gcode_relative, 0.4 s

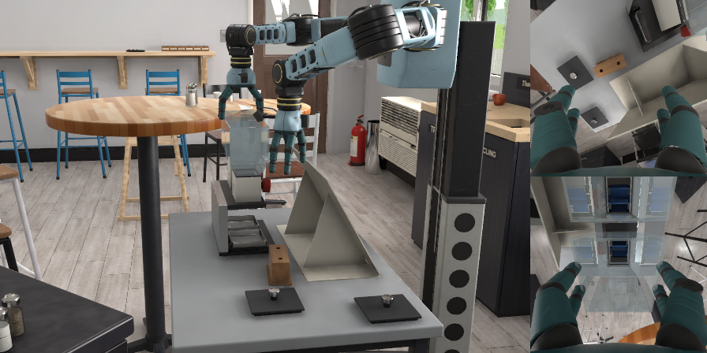R 514 -69 368, 0 -2 -100, 98 18 0, 100, tips 19 -58 132, 19 58 132, -19 58 132, -19 -58 132. L 382 225 291, 0 0 -100, -34 -94 0, 112, tips 18 66 131, 19 -66 131, -19 -66 131, -19 66 131. Base. Camera 425 1644 633, 1 -97 -26, -100 -1 1

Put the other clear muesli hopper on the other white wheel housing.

T1 G91 G1 X0.1 Y0.8 Z-7.1 A0.0 B0.0 C0.0 S85.1
T2 G91 G1 X0.0 Y0.0 Z0.0 A0.0 B0.0 C0.0 S111.4
